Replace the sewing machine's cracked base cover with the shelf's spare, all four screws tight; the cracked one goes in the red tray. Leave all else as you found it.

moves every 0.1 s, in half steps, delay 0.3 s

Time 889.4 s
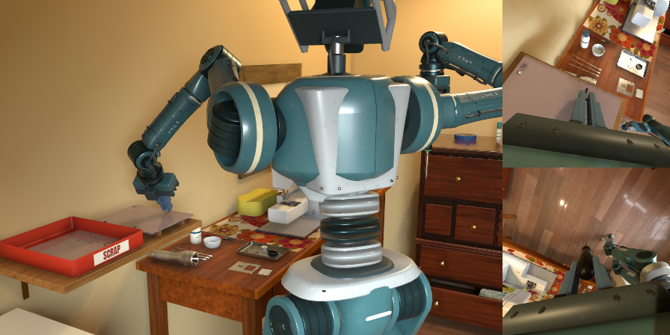C512 R623545613500600500522500402025e668524563 L436603605516581556596500472006e478504573

L500502500
L500502502
hold
hold
hold
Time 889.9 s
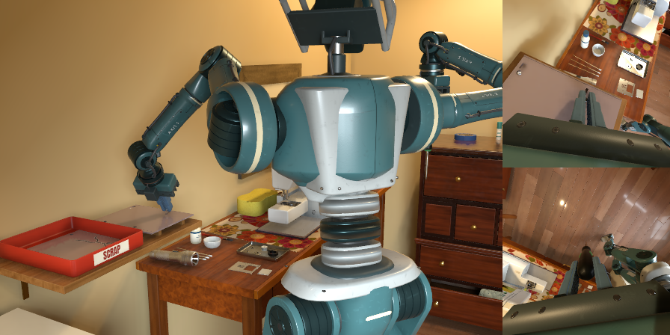C512 R623545613500600500522500402025e668524563 L436603605516581556596500472006e478504573

L500502502
hold
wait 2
L500500502
L500502502
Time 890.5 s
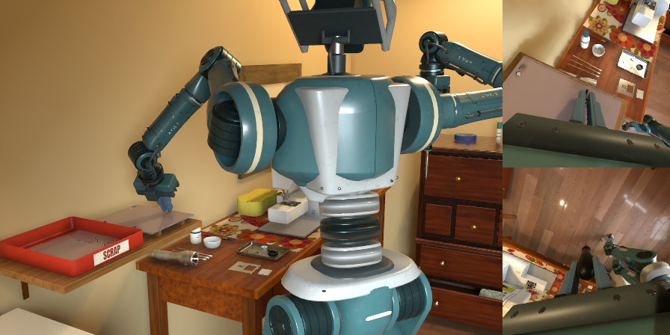C512 R623545613500600500522500402025e668524563 L436603606516581556596500472006e478504573

hold
hold
L500502502
hold
hold
L500502504
L500504504
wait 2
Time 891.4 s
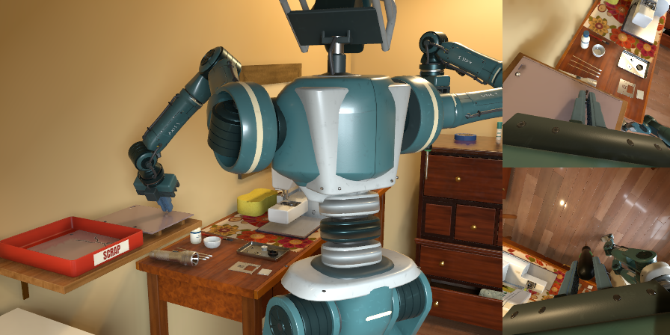C512 R623545613500600500522500402025e668524563 L436603606516581556596500472006e478504574

L500500498
L500498496
L500498498
hold
